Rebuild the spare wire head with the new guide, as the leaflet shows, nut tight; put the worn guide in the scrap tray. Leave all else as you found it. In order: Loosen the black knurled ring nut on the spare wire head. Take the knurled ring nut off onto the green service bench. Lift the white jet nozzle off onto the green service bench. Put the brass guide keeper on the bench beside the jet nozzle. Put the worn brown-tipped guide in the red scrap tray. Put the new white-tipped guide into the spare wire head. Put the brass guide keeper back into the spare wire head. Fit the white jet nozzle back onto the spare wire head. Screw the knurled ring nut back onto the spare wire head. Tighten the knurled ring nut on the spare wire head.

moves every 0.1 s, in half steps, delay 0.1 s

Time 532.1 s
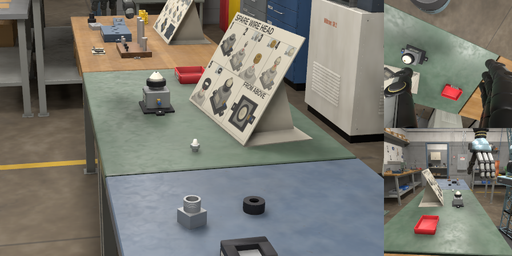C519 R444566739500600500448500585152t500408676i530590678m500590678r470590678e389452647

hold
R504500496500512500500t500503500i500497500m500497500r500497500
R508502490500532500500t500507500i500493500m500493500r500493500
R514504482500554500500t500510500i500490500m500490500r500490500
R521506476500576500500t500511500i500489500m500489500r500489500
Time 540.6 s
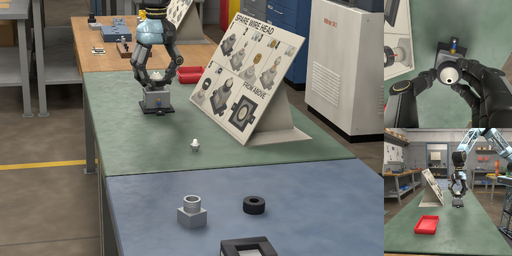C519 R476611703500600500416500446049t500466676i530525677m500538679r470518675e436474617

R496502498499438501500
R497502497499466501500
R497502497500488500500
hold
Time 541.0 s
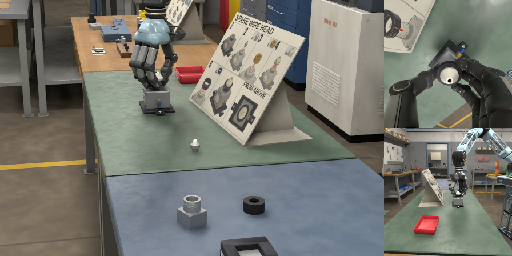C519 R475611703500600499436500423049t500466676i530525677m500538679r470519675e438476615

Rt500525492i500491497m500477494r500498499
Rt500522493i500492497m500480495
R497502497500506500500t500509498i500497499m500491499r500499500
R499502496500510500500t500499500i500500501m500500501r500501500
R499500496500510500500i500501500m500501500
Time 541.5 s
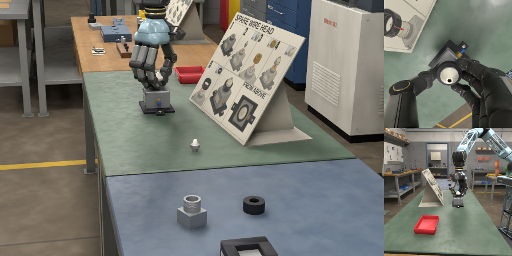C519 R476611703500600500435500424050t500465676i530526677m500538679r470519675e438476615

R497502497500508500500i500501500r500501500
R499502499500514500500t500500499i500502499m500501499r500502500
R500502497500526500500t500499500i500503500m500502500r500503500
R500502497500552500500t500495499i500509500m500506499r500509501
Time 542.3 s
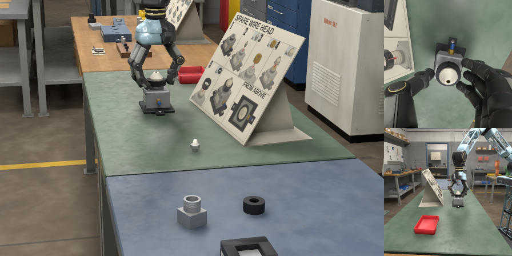C519 R476612702500600500401500484070t500454676i530541678m500547678r470537677e431471623

R500498497500598500500t500501500m500498499r500504500
R500498497500596500500m500497500
R500500497500596500500m500497500
R497500497500598500500m500497500r500501500
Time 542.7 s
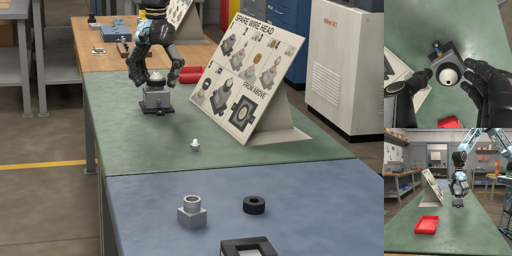C519 R476612701500600500417500555069t500453676i530543678m500546678r470543678e424467630

R497498497500598500500
R499498499500596500500
R499500499500596500500
R499500499500596500500
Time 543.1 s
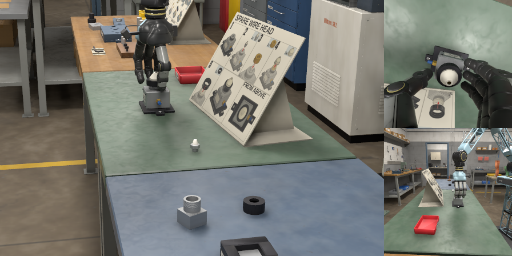C519 R475612701500600500477500597067t500453676i530543678m500544678r470543678e418464637

R497498500500596500500
R497500500500598500500
R497500500500598500500
R496500501500596500500
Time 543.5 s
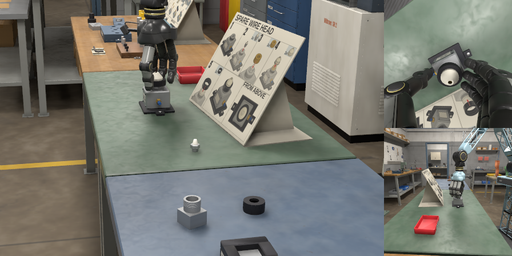C519 R475612701500600500550500587067t500454676i530543678m500544678r470543678e412463644

R497498503500596500500
R499498501500596500500
R499500501500596500500
R499500501500596500500
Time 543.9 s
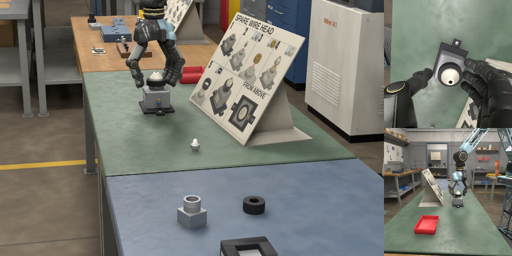C519 R474611701500600500595500530067t500454676i530543678m500544678r470543678e406463652

R500500503499596501500
R500500503499598501500
R500500503499598499500
R500500503499596499500
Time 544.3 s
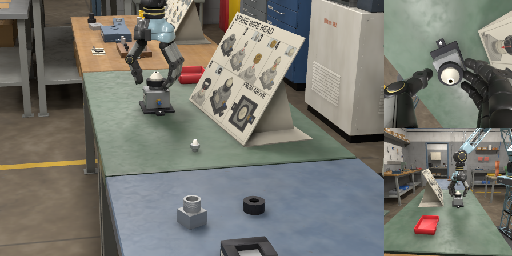C519 R474611702499600500586500449067t500454676i530543678m500544678r470543678e400464660

R500500503500596500500
R501500501500596500500
R503500500500596500500
R501500501500596500500
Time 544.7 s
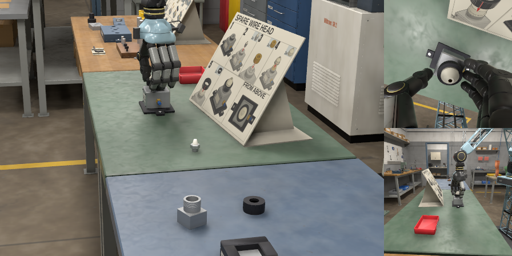C519 R474611702499600500537500407067t500454676i530543678m500544678r470543678e394466667

R503500500499598499500
R503500500499598499500
R503500500500594500500
R503502500500592500500
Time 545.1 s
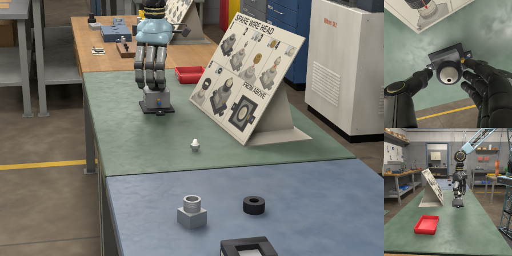C519 R475611702500600500464500407067t500454676i530543678m500544678r470543678e389470675

R503500500500582500500
R501500499500564500500
R501500499500540500500
R500500497499516499500
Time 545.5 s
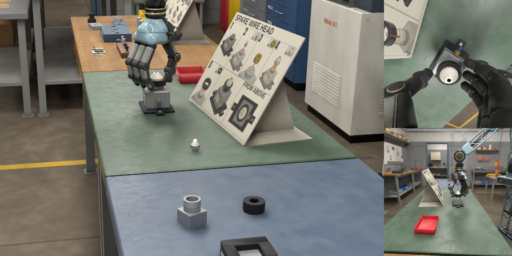C519 R476611702500600500418500442067t500454676i530543678m500544678r470543678e385473681

hold
R500500500
hold
R500500500500498500500t500504500i500496500m500496500r500496500
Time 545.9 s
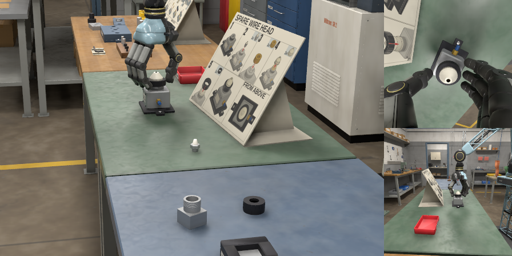C519 R475611702500600500418500443067t500454676i530543678m500544678r470543678e384473681

R500500500501494501500t500507500i500493500m500493500r500493500
R501500499501492501500t500510500i500490500m500490500r500490500
R501500499500494500500i500495500m500494500r500494500
R497500500500494500500t500508498i500497499
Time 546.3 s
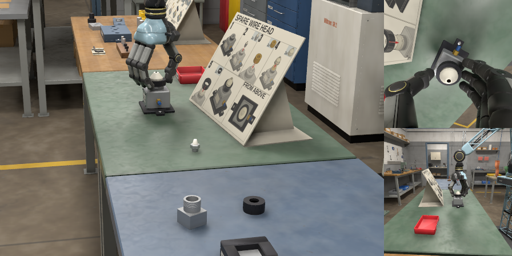C519 R476612702499600500420500440055t500460676i530536678m500538678r470536678e385473680

Rt500516495i500494498m500491498r500494498
R500500500500490500500t500527491i500488497m500485496r500488497
R500500500500478500500t500527491i500488497m500484496r500488497
R499498499500454500500t500529490i500487497m500478495r500487497
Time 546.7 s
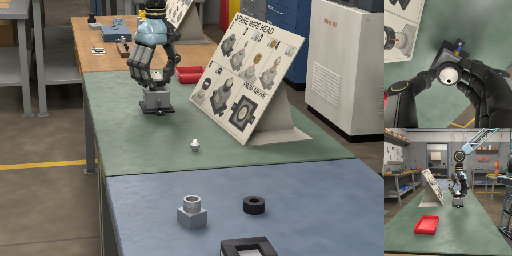C519 R476612703500600500425500434049t500466675i530528676m500538678r470528676e386473680

R494498497500428500500t500528490m500475494
R494498497500410500500t500527491i500489498r500494499
R494498497500404500500t500526492i500491498m500476495r500498500
R494498497500404500500t500524492r500499500
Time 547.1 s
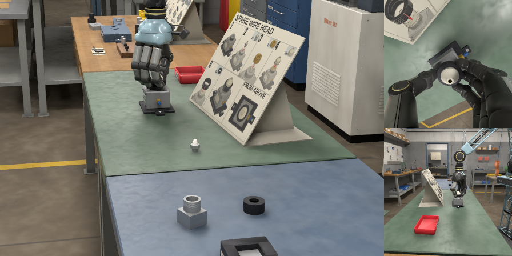C519 R475612703499600499471499404049t500467674i530527676m500539678r470521675e391469673

R496498496501406499500t500523493i500492498m500477495r500500501
R496498496503406500500t500520494i500493498m500478495r500501500
R497498497501404501500t500519495i500494499m500479496r500501501
R497498497500404500500t500518495i500494499m500480496
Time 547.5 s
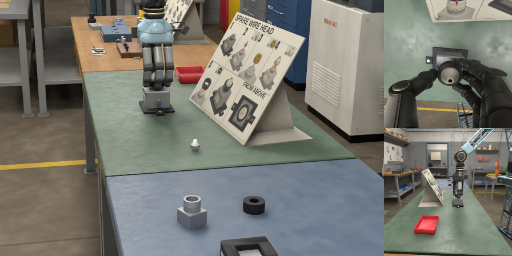C519 R475612702500600500542500409049t500467675i530527676m500539678r470522675e396466665

R497498497500404500500t500517495i500495499r500501500
R499500496501404501500t500516496m500480496
R500500497501402501500t500514496m500481496r500501500
R500500497501402501500i500495499
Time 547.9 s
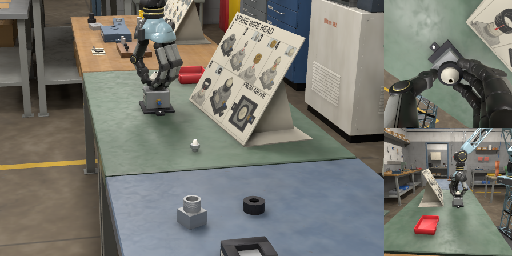C519 R474611701500600500592500461049t500467675i530528677m500539679r470523675e401464657

R500500497500402500500t500513497
R501500499500402500500
R501500499500402503500
R500500500500402503500
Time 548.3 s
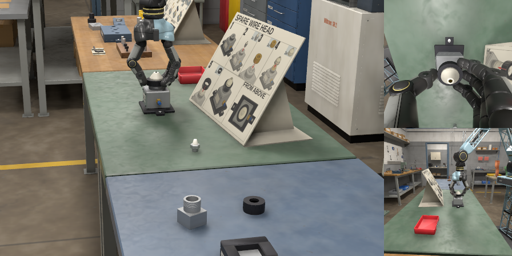C519 R475611701500600500594500535050t500467675i530527677m500539679r470524676e408463649

R500500500500402500500
R500500500500402500500
R500500500499402501500
R500500503499402501500
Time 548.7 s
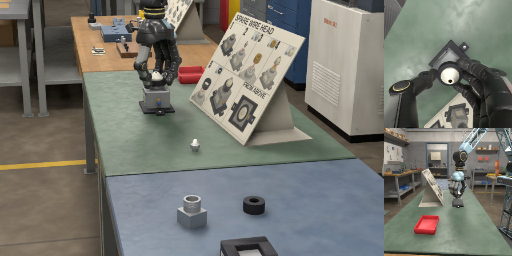C519 R475611700500600500545500589050t500466675i530527677m500539679r470524676e414463642

R499500501501402501500t500512497i500497499m500482497
R499500501501400501500m500483497
R499500501499400501500i500498499r500501500
R497500503499402501500t500512497
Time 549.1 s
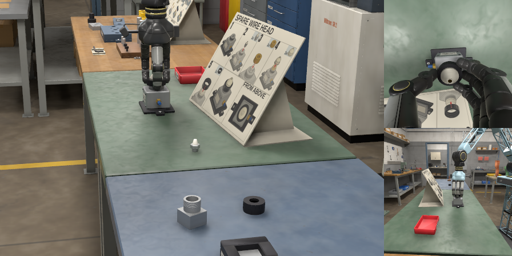C519 R476611701500600500471500596050t500466676i530527677m500539679r470524676e420465634

R497502503500402500500m500484497
R496502501500402500500
R496502501499404501500
R496502501499406501500
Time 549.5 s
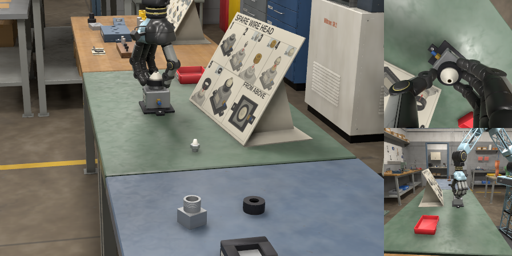C519 R476611702500600500409500542050t500465676i530526676m500538679r470525676e427468627

R496502501500406500500
R494502500500406500500
R494502500499406501500
R494502500499406501500
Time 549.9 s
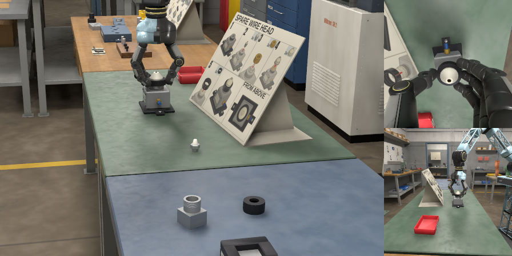C519 R476611702500600500404500471050t500465676i530526676m500538679r470525676e433472620

R494502500499408501500
R494502500501422501500
R496502498501442501500
R496502498500466500500
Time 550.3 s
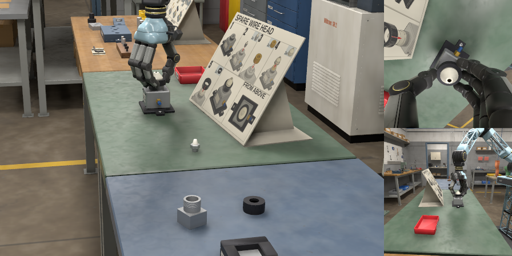C519 R476611702500600500433500426050t500465676i530526676m500538679r470525676e438476614

hold
hold
R497502500499506501500t500511498i500499500m500488498
R497502500499510501500t500504499m500495499
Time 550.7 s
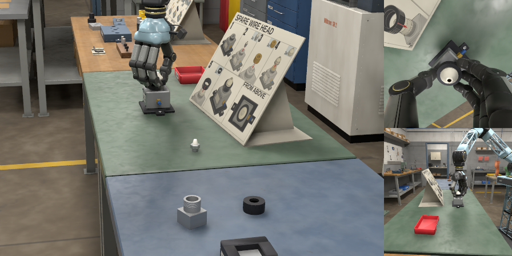C519 R476611702500600500441500419050t500465676i530526676m500538679r470525676e439477614

R497502497500508500500t500499500i500501500m500501500
R497502497500508500500r500501500
R499502499500518500500t500499500i500501500m500501500r500502500
R500502500500532500500i500502500m500501500
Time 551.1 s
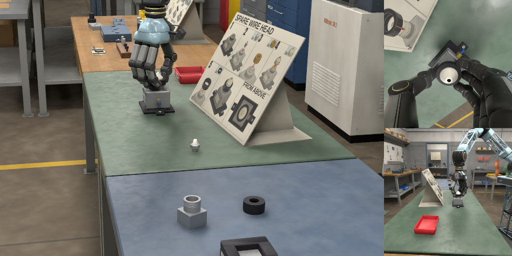C519 R476611702500600500433500425053t500463676i530527677m500539679r470525676e438476615

R499502499500558500500t500498500i500503500m500503500r500503500
R502500496500582500500t500494500i500509501m500506500r500509501
R500498497500594500500t500489499i500514501m500508499r500515501
R501498499500596500500m500505499r500514501
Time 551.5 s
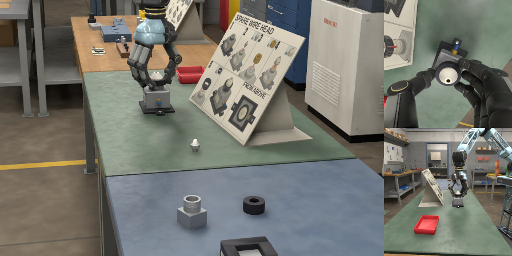C519 R476611702500600500407500464060t500460676i530532677m500543679r470530676e433472620

R503500497500594500500t500495500i500509501r500510502
R500500497500592500500t500499500m500499500r500505501
R499498496500594500500t500501500m500498500
R499498499500594500500m500497500
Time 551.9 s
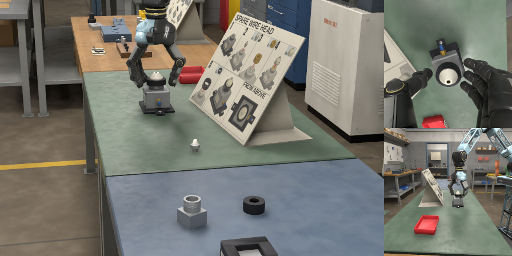C519 R476611701500600500410500543070t500453676i530543678m500546678r470543678e426468627

R500500497500594500500t500501500
R500498497500594500500
R499498499500596500500
R497500500500598500500
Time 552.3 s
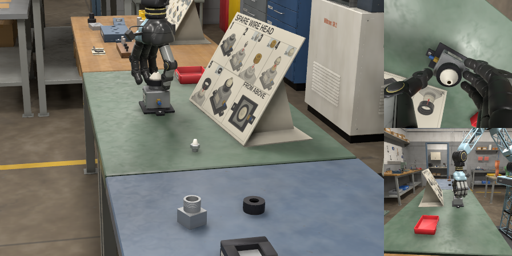C519 R476611701500600500453500588067t500454676i530543678m500544678r470543678e420465635

R497500500500598500500
R497498500500596500500
R497500500500594500500
R497500500500594500500
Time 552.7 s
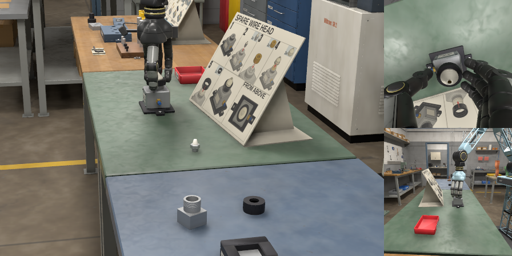C519 R475611701500600500526500597067t500454676i530543678m500544678r470543678e413463642

R497500500500594500500
R497498500500594500500
R499498501500594500500
R499500501500592500500
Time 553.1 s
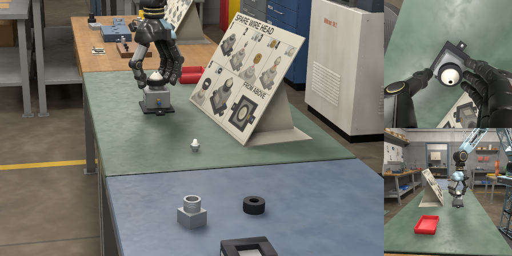C519 R474611701500600500588500547067t500454676i530543678m500544678r470543678e408463649

R499500501500592500500
R500500503500594500500
R500500503500594500500
R500500503500594500500
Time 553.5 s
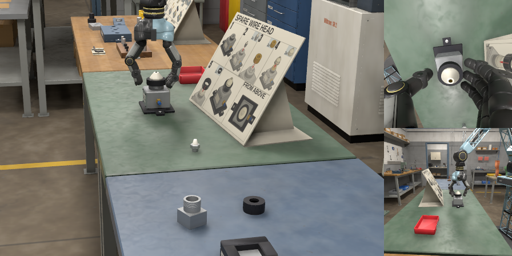C519 R474611701500600500599500486067t500454676i530543678m500544678r470543678e402463656

R500500503500594500500
R500500503500592500500
R500500503500592500500
R501500501500594500500
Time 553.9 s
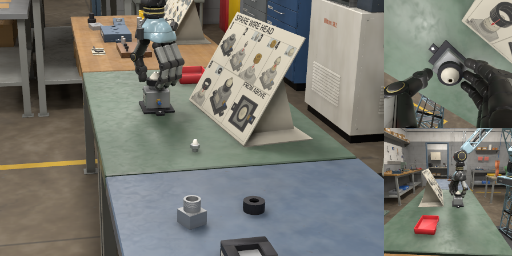C519 R474611702499600500565501424067t500454676i530543678m500544678r470543678e397465663

R501500501500594500500
R503500500500594500500
R503500500499592501500
R503500500499592501500
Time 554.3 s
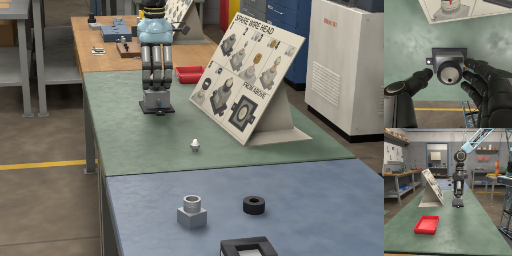C519 R475611702499600500498500400067t500454676i530543678m500544678r470543678e391468671

R503500500499594499500
R501500499499594499500
R501500499500580500500
R501502499500562500500
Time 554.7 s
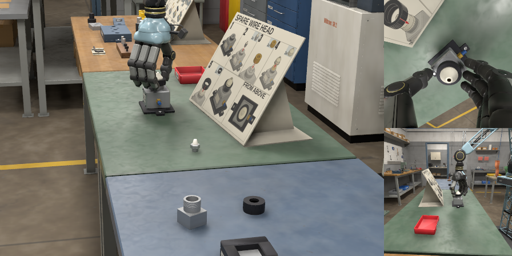C519 R475611702500600500429500430067t500454676i530543678m500544678r470543678e386472679

R501500499500538500500
hold
hold
R501500499500496500500i500499500r500499500
